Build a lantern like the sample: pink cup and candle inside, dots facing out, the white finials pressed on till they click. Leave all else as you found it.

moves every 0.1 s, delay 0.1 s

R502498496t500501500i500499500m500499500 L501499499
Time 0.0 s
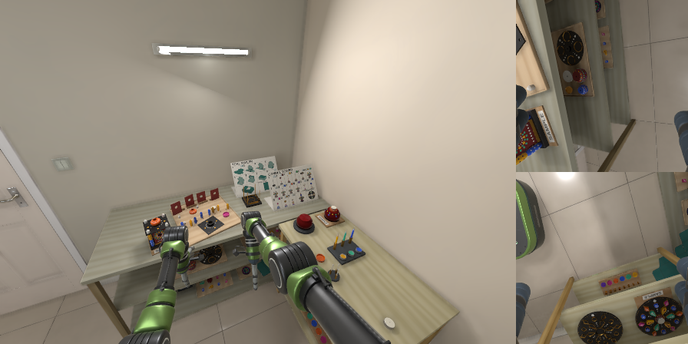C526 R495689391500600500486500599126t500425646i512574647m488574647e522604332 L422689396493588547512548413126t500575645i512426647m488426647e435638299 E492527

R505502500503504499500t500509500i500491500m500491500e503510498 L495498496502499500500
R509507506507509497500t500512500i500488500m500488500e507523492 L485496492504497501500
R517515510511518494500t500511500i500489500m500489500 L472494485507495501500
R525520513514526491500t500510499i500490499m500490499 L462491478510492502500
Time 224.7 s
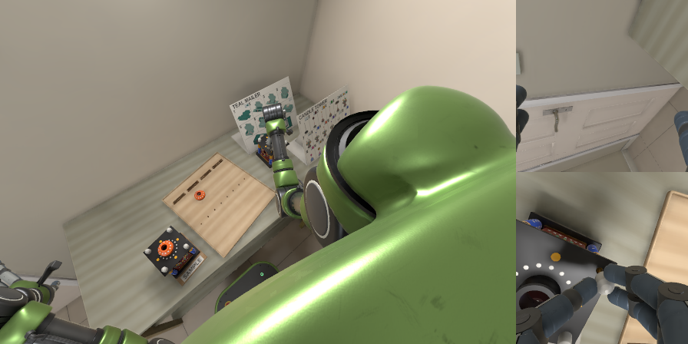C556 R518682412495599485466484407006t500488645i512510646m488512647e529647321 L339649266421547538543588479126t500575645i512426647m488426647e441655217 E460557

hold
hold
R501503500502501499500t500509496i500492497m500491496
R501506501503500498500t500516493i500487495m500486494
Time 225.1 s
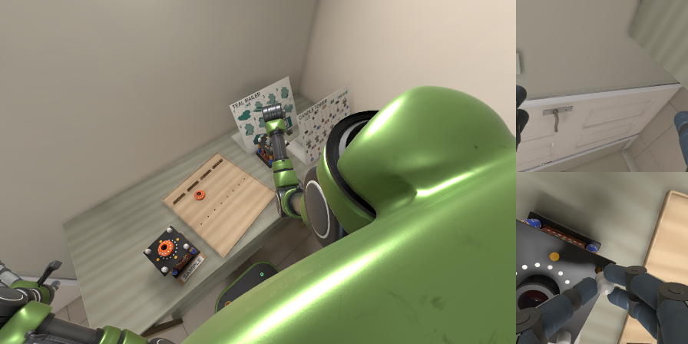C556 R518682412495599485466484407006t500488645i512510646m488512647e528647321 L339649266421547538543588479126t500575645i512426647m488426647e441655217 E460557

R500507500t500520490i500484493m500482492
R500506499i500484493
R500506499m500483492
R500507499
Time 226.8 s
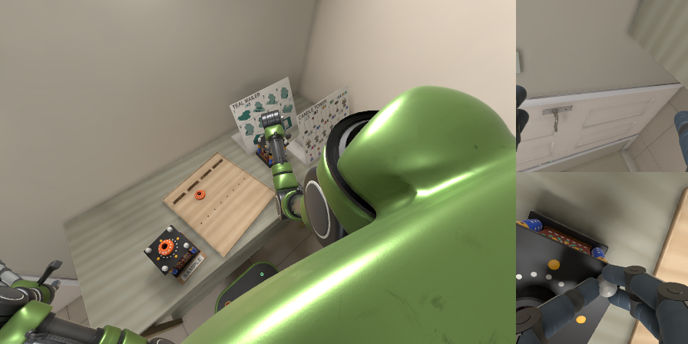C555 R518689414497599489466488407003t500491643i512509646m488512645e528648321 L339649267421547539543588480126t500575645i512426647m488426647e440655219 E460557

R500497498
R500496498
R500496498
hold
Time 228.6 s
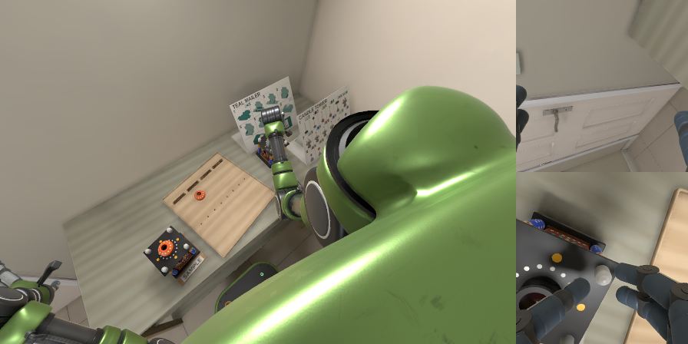C556 R518683412497599488465488407022t500480645i512520647m488520646e528648320 L339649266421547538543588479126t500575645i512426647m488426647e441655217 E460557

Ri500499500
R501498499
hold
hold
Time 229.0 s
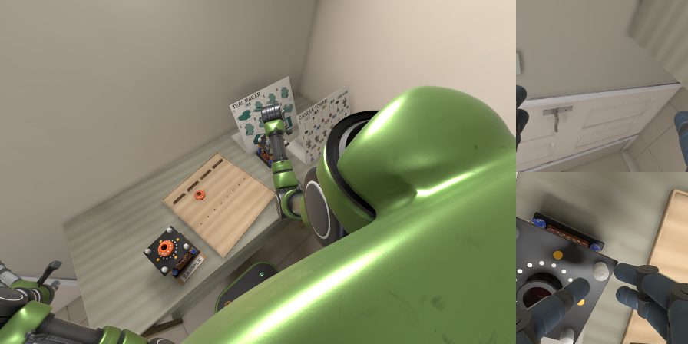C556 R518682412497599488465488407022t500480645i512519647m488520646e528647320 L339649266421547538543588479126t500575645i512426647m488426647e441655217 E460557

hold
R493495495t500495500i500504500m500504500
R483492490t500487500i500513500m500512500
R468495482501500500500t500481500i500519500m500518500
R457501476m500515500
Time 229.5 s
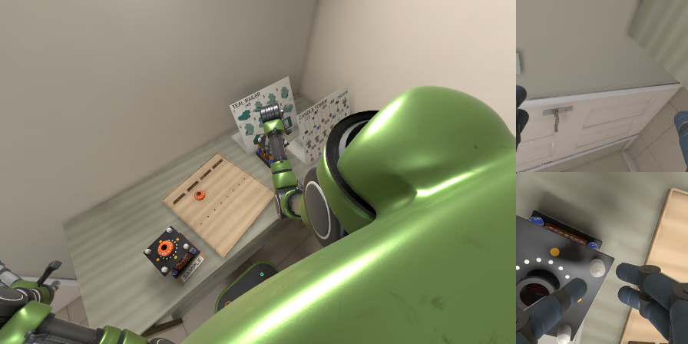C556 R516680411497599488465488407031t500475646i512523647m488523646e527648320 L339649266421547538543588479126t500575645i512426647m488426647e440655217 E460557

R449507471502500500500
R446511470
R444515469502500500500
R444516469
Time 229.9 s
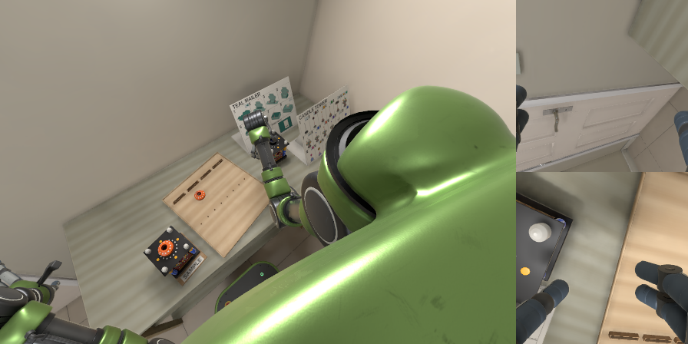C556 R500682402497599490465490407060t500461645i512538647m488538646e524650314 L339649266421547538543588479126t500575645i512426647m488426647e441655217 E460557

R444517469502500500500
R445517470
R445517470502500500500
R445517470502500500500
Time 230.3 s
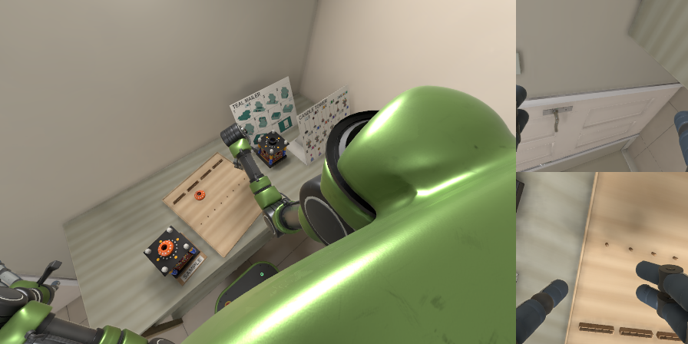C556 R479688392498600492465492407060t500461645i512538647m488538646e519651308 L339649266421547538543588479126t500575645i512426647m488426647e441655217 E460557

R445517469
R445517469502500500500
R445517470
R445517470502500500500
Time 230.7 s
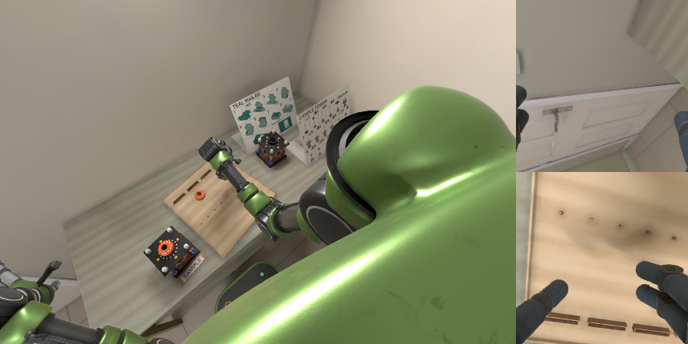C556 R460695381499600495465494407060t500461645i512538647m488538646e513650306 L339649266421547538543588479126t500575645i512426647m488426647e441655217 E460557

R445518470
R446518470
R450519472501500501500
R456519475
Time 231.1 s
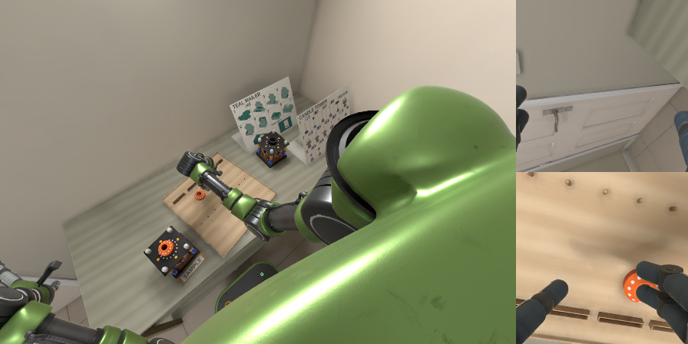C556 R440701371499600496465496406060t500461645i512538647m488538646e504647306 L339649266421547538543588479126t500575645i512426647m488426647e441655217 E460557

R467517481501500501500
R479514487
R490509493501500500500
hold
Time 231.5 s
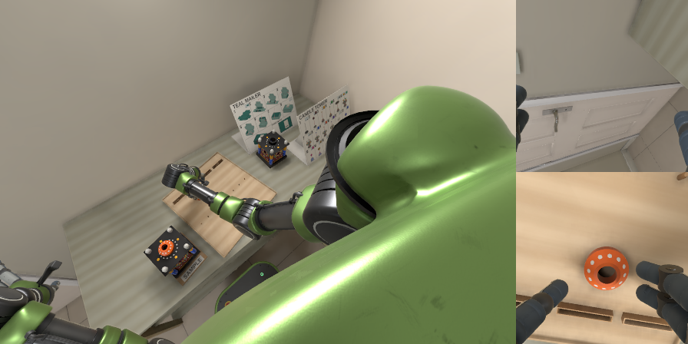C556 R427708364499600498465497406060t500461645i512538647m488538646e496644306 L339649266421547538543588479126t500575645i512426647m488426647e441655217 E460557

hold
hold
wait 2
R502499501
hold
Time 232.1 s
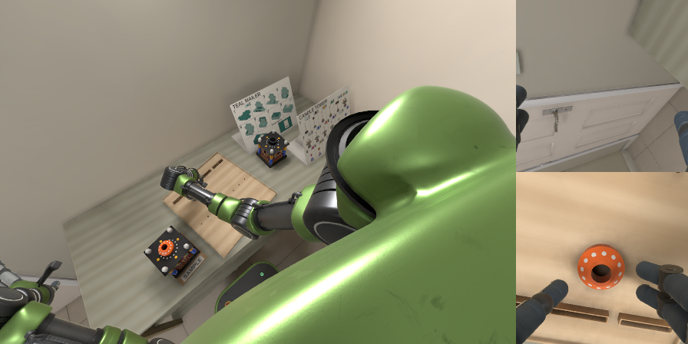C556 R426709363499600498465498406060t500461645i512538647m488538646e495644306 L339649266421547539543588479126t500575645i512426647m488426647e441655217 E460557

hold
hold
R502510499499499500500
R502520499
R501524499
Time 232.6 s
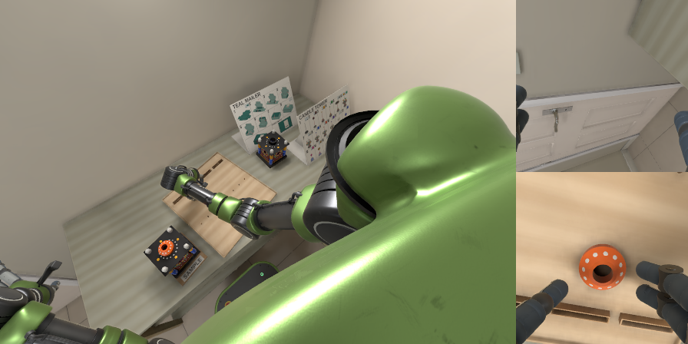C556 R426709364499600498465498406060t500461645i512538647m488538646e495644306 L339649266421547539543588479126t500575645i512426647m488426647e441655217 E460557

R501521500
R501512500
R501505500
hold
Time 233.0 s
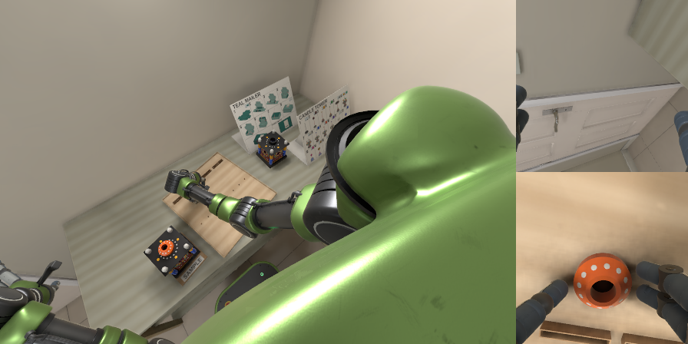C556 R426717363499600497466497406060t500461645i512538647m488538646e494643306 L339649266421547539543588479126t500575645i512426647m488426647e441655217 E460557

hold
R501500499t500504500i500496500m500496500
Rt500505500i500495500m500495500
R501501500t500505500i500495500m500495500
Rt500505500i500495500m500495500
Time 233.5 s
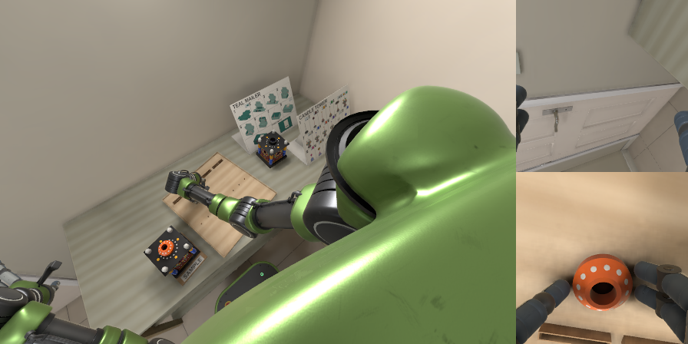C556 R426718363499600497466497406057t500462645i512537647m488537646e494643306 L339649266421547539543588479126t500575645i512426647m488426647e441655217 E460557

Rt500505500i500495500m500495500
R501497499t500501500i500495500m500500501
R501490499t500502500i500499500m500499500
R503482500t500506499i500496499m500495499
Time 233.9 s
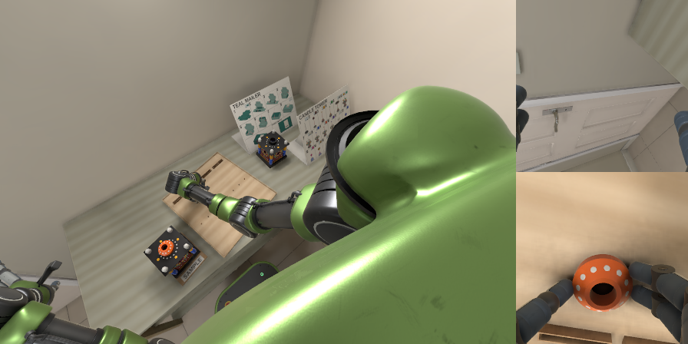C556 R426718363499600497466497406049t500466646i512532647m488533647e494643307 L339649266421547539543588479126t500575645i512426647m488426647e441655217 E460557

R510475506t500511497i500493498m500491498
R521472513t500512497i500492498m500491498
R533472522t500512497i500491498m500490498
R543473529t500511498
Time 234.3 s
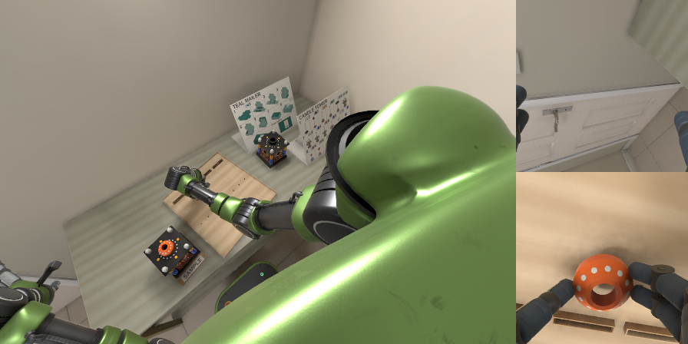C556 R428712365499600498466497406047t500468645i512531647m488533647e497644306 L339649266421547539543588479126t500575645i512426647m488426647e441655217 E460557

R549475533
R551477535
R551478535
R552480534
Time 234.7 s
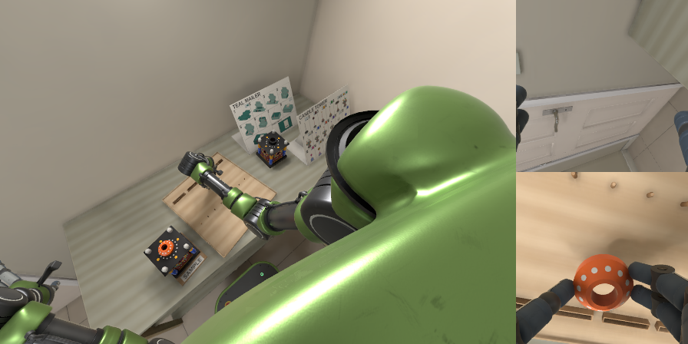C556 R444701376499600497466497406047t500468645i512531646m488532647e506648307 L339649266421547539543588479126t500575645i512426647m488426647e441655217 E460557

R552480535
R552481535
R552480535
R552480535
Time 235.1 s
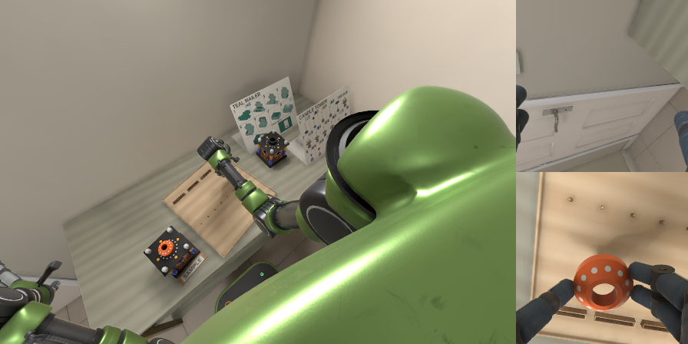C556 R462695389499600497466497406047t500468645i512531646m488532647e513649309 L339649266421547539543588479126t500575645i512426647m488426647e441655217 E460557

R552480535
R551480535501501500500
R552480535
R552481534
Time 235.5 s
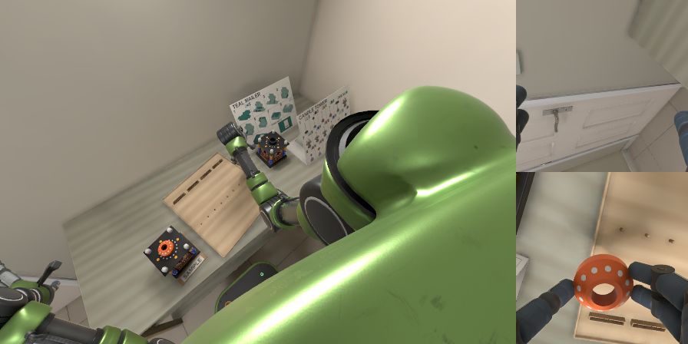C556 R478689400499600497466497406047t500468645i512531646m488532647e518649313 L339649266421547539543588479126t500575645i512426647m488426647e441655217 E460557

R552481534
R552482535
R552483535
R552486535
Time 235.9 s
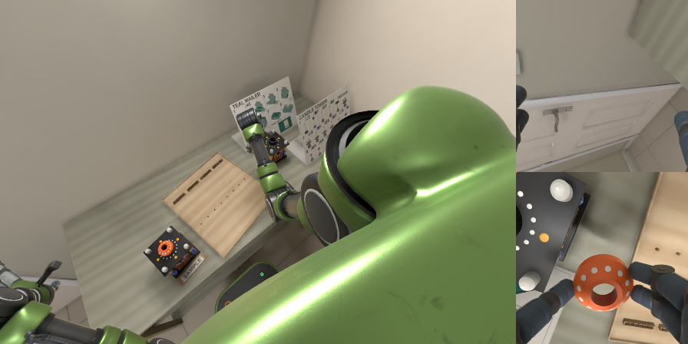C556 R498681414499600498465497406047t500468645i512531646m488532647e522647320 L339649266421547539543588479126t500575645i512426647m488426647e441655217 E460557

R549492533
R544498529
R532506520
R519510512
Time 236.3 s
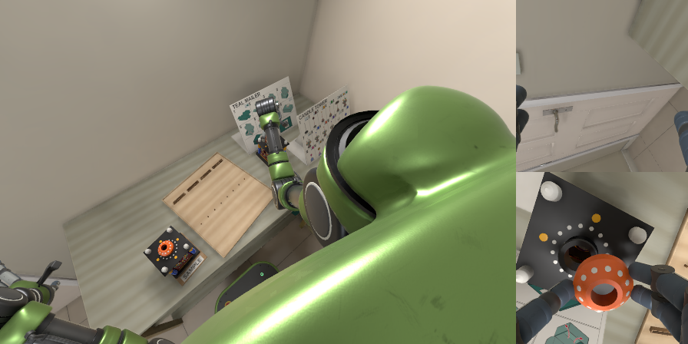C556 R514678425499600497465497406047t500468645i512531646m488532647e526643328 L339649266421547539543588479126t500575645i512426647m488426647e441655217 E460557

R508508505
hold
hold
hold
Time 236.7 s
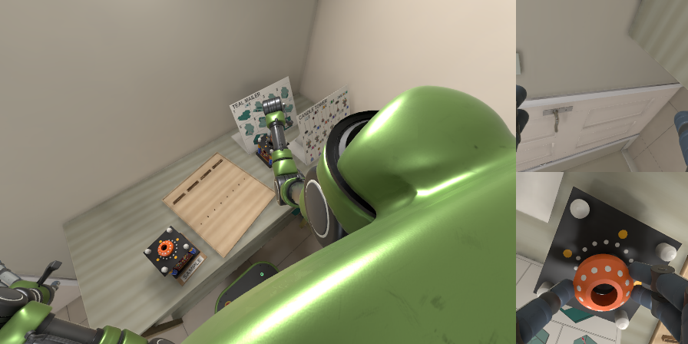C556 R521681429499600498465497406047t500468645i512531646m488532647e528642330 L339649266421547538543588479126t500575645i512426647m488426647e441655217 E460557

R500499498
hold
R499500498500500502500
R498501498500500503500
R498502498500500503500
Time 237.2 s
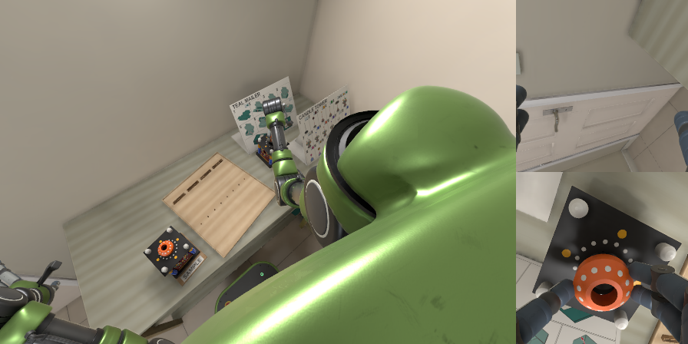C556 R520682429498600498465497406047t500468645i512531646m488532647e528643330 L339649266421547538543588479126t500575645i512426647m488426647e441655217 E460557

R499503498
R500504498
R501506499
R501507499
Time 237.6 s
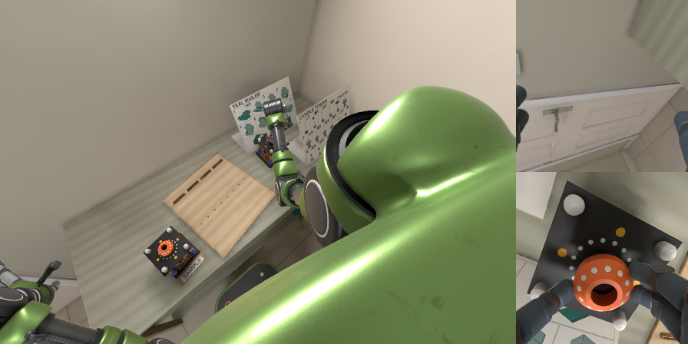C556 R520683429496600498465496406047t500468645i512531646m488532647e528643329 L339649266421547538543588479126t500575645i512426647m488426647e441655217 E460557

R500508499
hold
R500503499
hold
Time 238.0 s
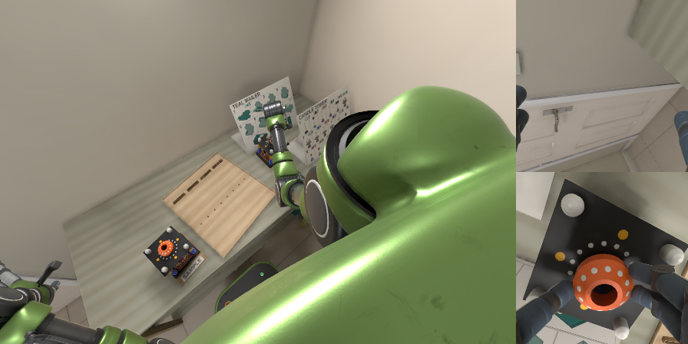C556 R520686429496600498465496406047t500468645i512531646m488532647e528643329 L339649266421547538543588479126t500575645i512426647m488426647e441655217 E460557

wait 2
R500499499t500505499i500495499m500495499
Rt500501500i500500501m500500501
R500498499t500499500i500502500m500502500
R500496499t500498500i500503500m500503500
R500489498t500496500i500504500m500504500
R499480498t500492500i500508500m500507500
